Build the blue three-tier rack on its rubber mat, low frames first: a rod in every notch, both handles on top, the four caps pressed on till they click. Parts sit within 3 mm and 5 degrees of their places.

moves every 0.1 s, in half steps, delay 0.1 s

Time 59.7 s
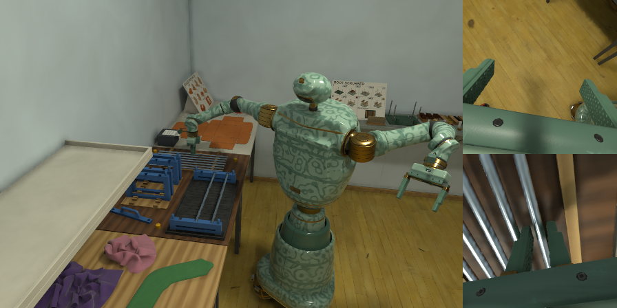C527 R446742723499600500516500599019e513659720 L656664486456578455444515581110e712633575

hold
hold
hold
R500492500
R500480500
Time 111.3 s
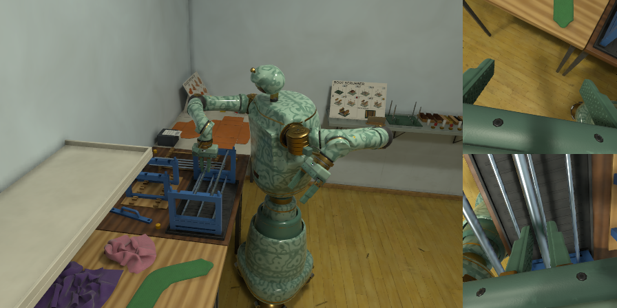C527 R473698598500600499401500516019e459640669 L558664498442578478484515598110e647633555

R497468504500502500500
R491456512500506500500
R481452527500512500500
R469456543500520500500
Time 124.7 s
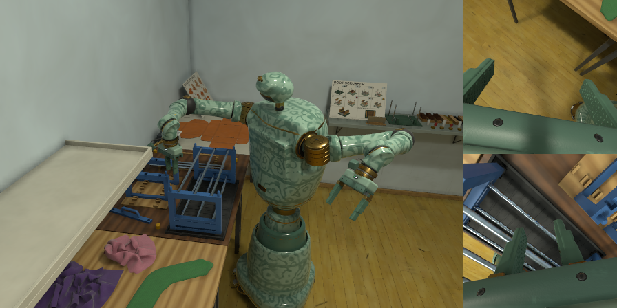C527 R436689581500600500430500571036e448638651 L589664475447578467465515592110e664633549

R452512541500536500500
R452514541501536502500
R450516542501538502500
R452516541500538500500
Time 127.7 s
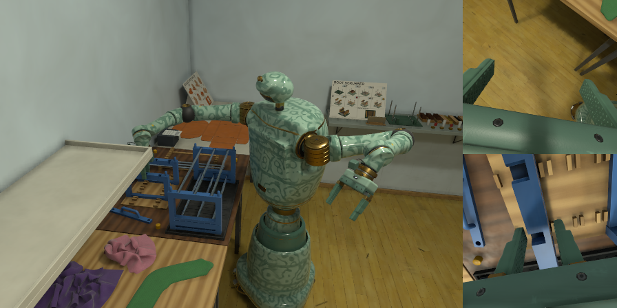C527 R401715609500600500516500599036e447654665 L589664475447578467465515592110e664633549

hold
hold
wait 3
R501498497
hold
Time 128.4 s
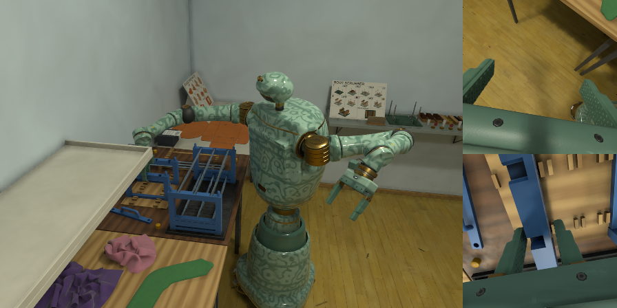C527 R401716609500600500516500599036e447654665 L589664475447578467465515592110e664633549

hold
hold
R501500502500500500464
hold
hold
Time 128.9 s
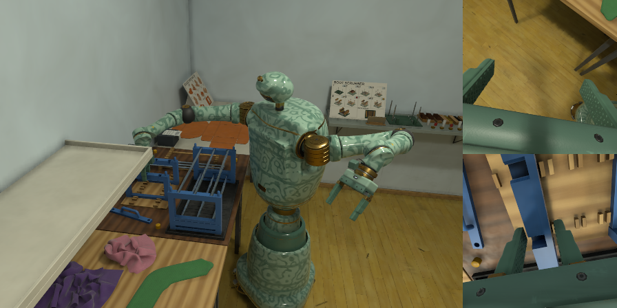C527 R401716609500600500516500599023e447654665 L589664475447578467465515592110e664633549

hold
R500492500
R502482499500498500500
R504468495500494500500
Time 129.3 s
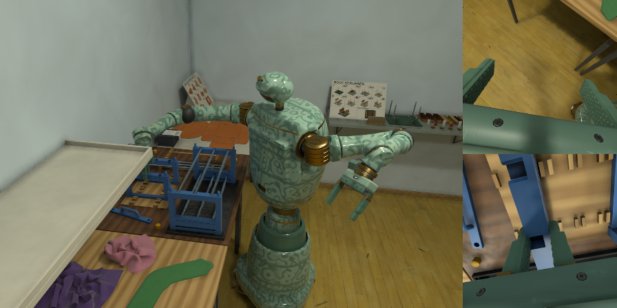C527 R401715609500600500516500599024e447654665 L589664475447578467465515592110e664633549

R508454493500488500500
R514444488500482500500
R520440482500474500500
R524444477500468500500
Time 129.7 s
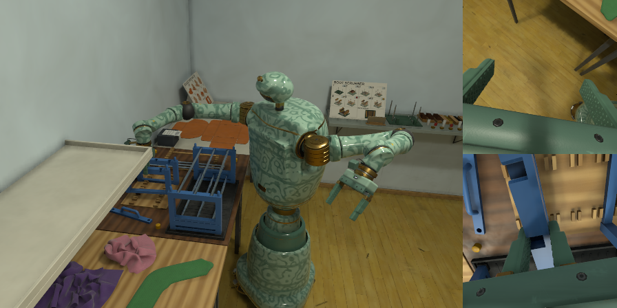C527 R403705607500600500505500600024e447649665 L589664475447578467465515592110e664633549

R527448474500464500500
R528450473500462500500
R528450473500462500500
R527450474500462500500
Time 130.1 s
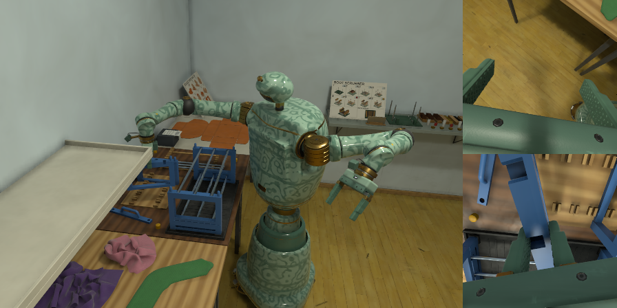C527 R409694602500600500478500598024e447643664 L589664475447578467465515592110e664633549

R527450474500462500500
R527452474500464500500
R528452473500464500500
R528450473500462500500
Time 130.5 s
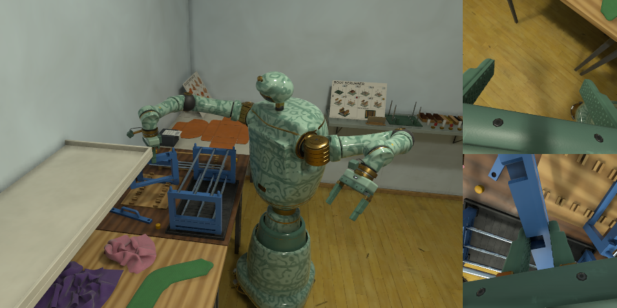C527 R414684596500600500452500587024e448636660 L589664475447578467465515592110e664633549

R528450476499462498500
R528452476499462498500
R527452474500462500500
R527454474500464500500
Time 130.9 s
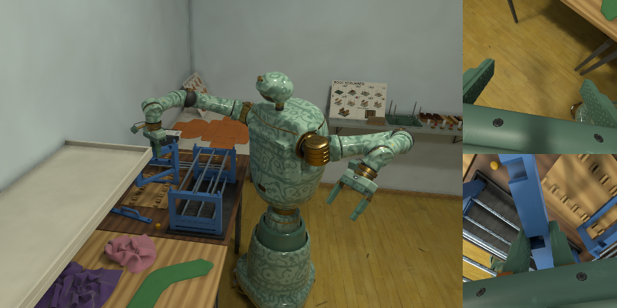C527 R420674590500600500428500570024e449630656 L589664475447578467465516592110e664633549

R528454473498464501500
R527454474498462501500
R528454476500462500500
R528454473500462500500
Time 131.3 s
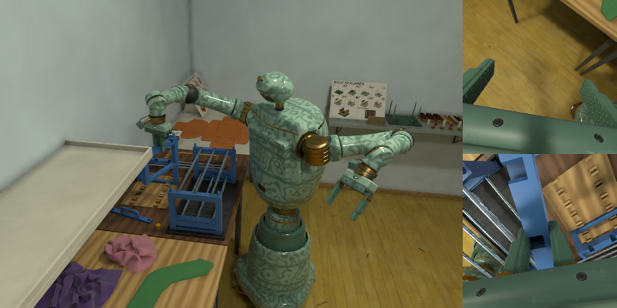C527 R426664584500600499412500547024e452623652 L589664475447578467465516592110e664633549

R528454473500462500500
R528458473500464500500
R527464474500464500500
R528474476500462500500
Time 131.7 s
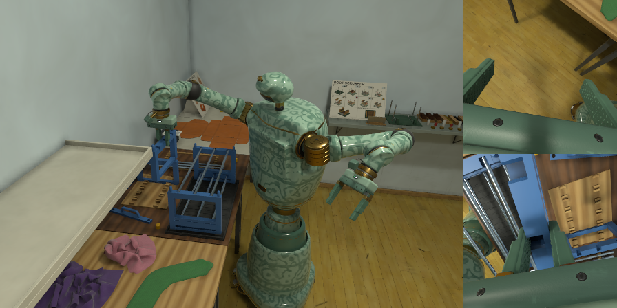C527 R432656578500600499402500521024e455617646 L589664475447578467465515592110e664633549

R528482476500462500500
R527490474500462500500
R527494474500464500500
R527498474498464501500
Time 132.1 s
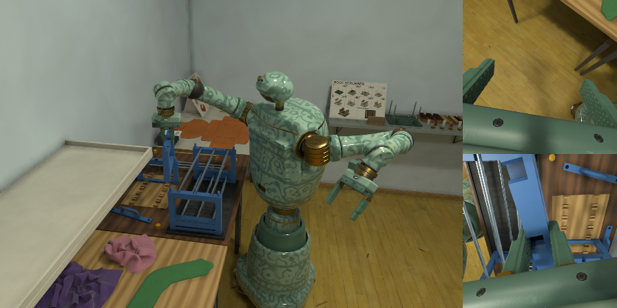C527 R438652573500600500400500492024e458614641 L589664475447578467465515592110e664633549

R528500476497462499500
R528500476499462498500
R529500475500464500500
R528500473500464500500
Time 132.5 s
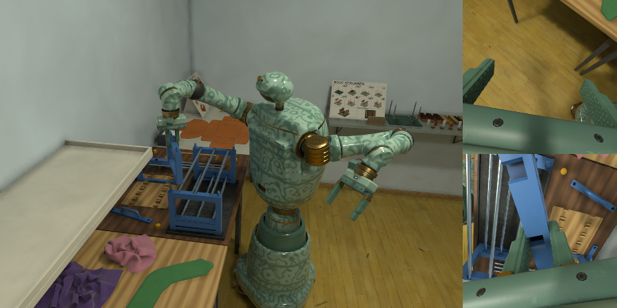C527 R444653567501600499407500464024e460613637 L589664475447578467465516592110e664633549

R527500474500462500500
R528500476500462500500
R528500476500462500500e508504477
R528498476500462500500
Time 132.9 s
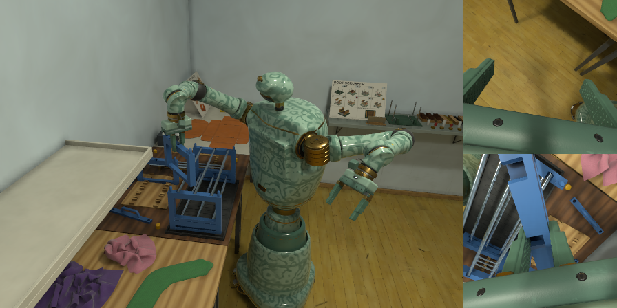C527 R450653561500600499423500437024e463613631 L589664475447578467465515592110e664633549

R528500473500462500500
R527500474498464501500
R528502473498462501500
R529502475500462500500
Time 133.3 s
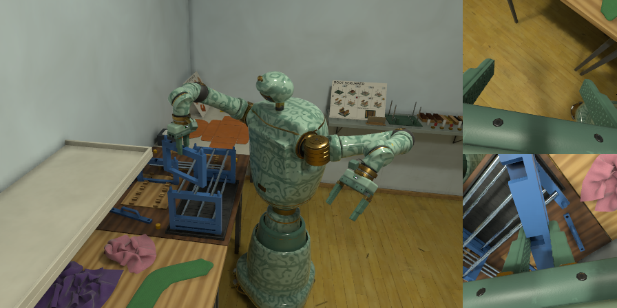C527 R455653556500600499440499420024e465613627 L589664475447578467465515592110e664633549

R529500475500462500500
R528500476500464500500
R526504477500464500500
R524508477500468500500
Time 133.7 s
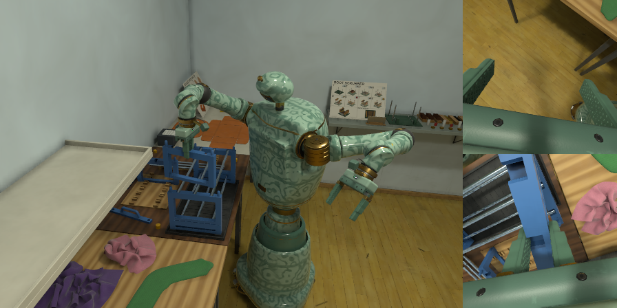C527 R462654550500600499465499406024e468613622 L589664475447578467465515592110e664633549

R519512480500474500500
R514514488500480500500
R510514494500488500500
R505510497
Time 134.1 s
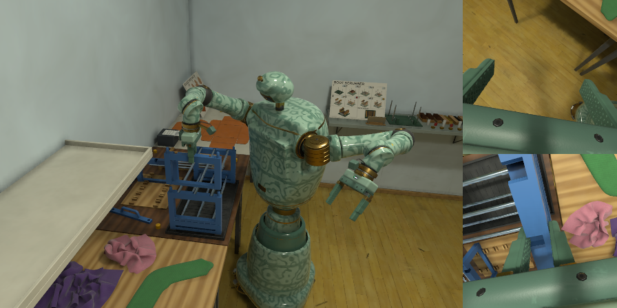C527 R465657546500600499483499401024e470614618 L589664475447578467465515592110e664633549

R502504499500498500500
hold
hold
R501500502
R501504502
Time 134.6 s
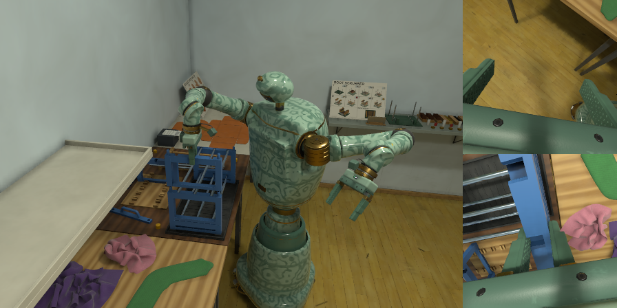C527 R466659546500600499485500401024e470615618 L589664475447578467465515592110e664633549

R499512503
R501520502
R501524502
R501524502
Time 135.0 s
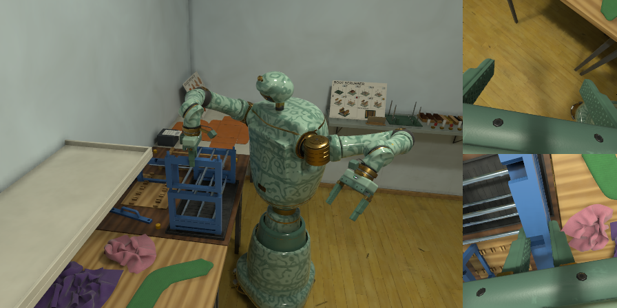C527 R465661546500600500484500401024e469617618 L589664475447578467465515592110e664633549

R501520502
R501514502
hold
hold
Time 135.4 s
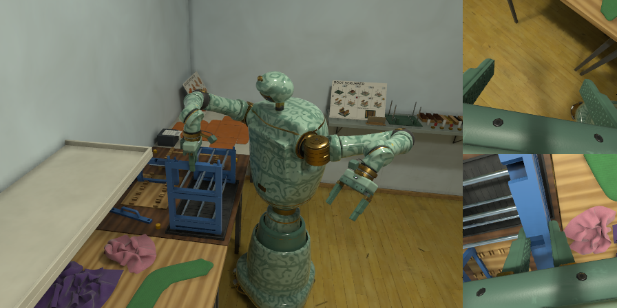C527 R465666546500600499484499401024e467619618 L589664475447578467465515592110e664633549

R501500502500500500512
hold
hold
R500500500
